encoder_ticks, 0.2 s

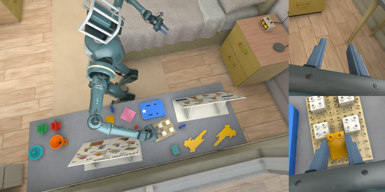R joints 59 89 -78 86 -61 43 -50, 459 -506 50, 50 31 -81, 52 -85 -1, 30. L joints 71 92 -78 133 -134 40 51, 462 319 178, 80 -17 -57, -20 -98 1, 39. Torso joints 294. Base. Camera 403 -700 1256, -6 36 -93, 99 11 -2
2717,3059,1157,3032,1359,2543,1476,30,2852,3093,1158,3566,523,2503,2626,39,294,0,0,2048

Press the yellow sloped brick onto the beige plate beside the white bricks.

2717,3058,1157,3028,1360,2544,1474,17,2852,3093,1158,3566,523,2503,2626,39,294,0,0,2048
